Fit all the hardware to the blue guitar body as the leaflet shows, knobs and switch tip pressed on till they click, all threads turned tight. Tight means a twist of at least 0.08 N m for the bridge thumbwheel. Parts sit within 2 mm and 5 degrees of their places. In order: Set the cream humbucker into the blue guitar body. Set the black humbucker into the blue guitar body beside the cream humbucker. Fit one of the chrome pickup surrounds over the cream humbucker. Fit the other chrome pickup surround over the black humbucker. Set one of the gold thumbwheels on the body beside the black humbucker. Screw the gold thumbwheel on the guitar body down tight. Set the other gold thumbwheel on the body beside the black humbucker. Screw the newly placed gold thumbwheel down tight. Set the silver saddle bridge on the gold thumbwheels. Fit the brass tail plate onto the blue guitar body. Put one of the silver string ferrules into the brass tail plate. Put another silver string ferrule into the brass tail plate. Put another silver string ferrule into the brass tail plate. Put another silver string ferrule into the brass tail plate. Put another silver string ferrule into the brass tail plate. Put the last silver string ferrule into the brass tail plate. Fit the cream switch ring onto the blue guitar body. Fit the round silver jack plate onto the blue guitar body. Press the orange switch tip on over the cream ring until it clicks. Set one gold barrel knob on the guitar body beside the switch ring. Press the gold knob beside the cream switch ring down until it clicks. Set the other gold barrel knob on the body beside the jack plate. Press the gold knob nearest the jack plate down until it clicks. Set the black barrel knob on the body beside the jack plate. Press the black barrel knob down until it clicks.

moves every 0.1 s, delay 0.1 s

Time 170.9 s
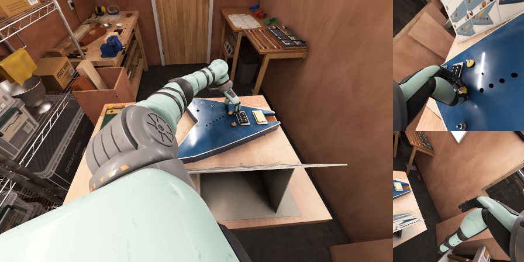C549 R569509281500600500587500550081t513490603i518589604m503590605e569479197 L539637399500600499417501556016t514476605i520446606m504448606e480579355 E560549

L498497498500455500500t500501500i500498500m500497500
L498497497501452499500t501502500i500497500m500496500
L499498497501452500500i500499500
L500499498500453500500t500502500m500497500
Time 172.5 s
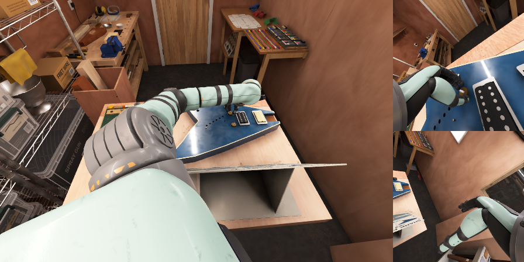C549 R569509281500600500587500550081t513490603i518589604m503590605e569479198 L538637399501600500559499420023t513478605i520443605m505443606e485586352 E560549

L499501497500481501500
L499500498500491500500
L499499498
hold
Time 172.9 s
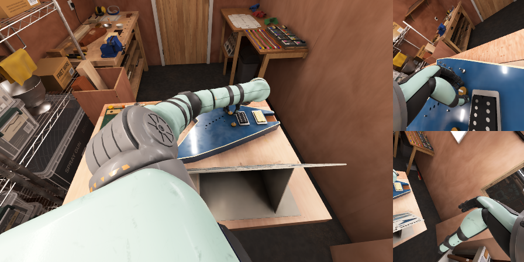C549 R569509281500600500587500550081t513490603i518589604m503590605e569479198 L538637399501600500578499437023t513478605i520443605m505443606e490587350 E560549

hold
L500498498500502500500t500494500i500505500m500505500
L499498498500503500500t500493500i500506500m500506500
L499498498500503500500i500506500m500506500
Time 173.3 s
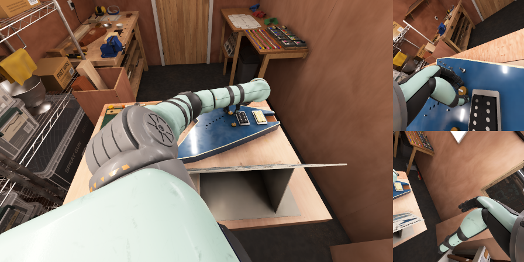C549 R569509281500600500587500550081t513490603i518589604m503590605e569479198 L538638399501600500577499436019t513476605i520445606m505445606e489587350 E560549

L499498498500507500500t500498499i500502499m500502499
L499498499500523500500t500491497i499504499m500504498
L499498499500540500500t501484494i498507497m500508496
L499498498500548500500t501478492i498509497m500510496
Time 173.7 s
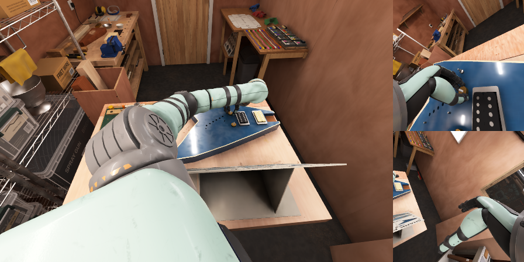C549 R569509281500600500587500550081t513490603i518589604m503590605e569479198 L538638399500600499558499419015t514475605i520448605m505447606e480586352 E560549

L499498498500551499500t501480493
L499498499500551499500e459478507
L499498499500551500500t500481493m499510496
L499498499500550500500
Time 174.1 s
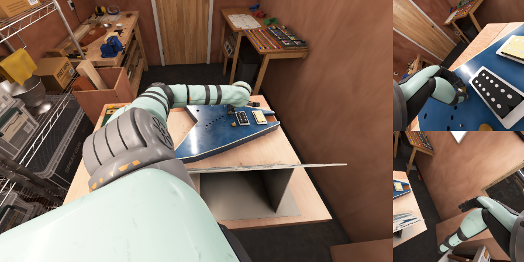C549 R569509281500600500587500550081t513490603i518589604m503590605e569479198 L538638399500600500486499401013t515473605i520448605m506447605e463578355 E560549

L499498499499550499500
L499498498499548499500
L499498498500545499500
L499498499500543499500
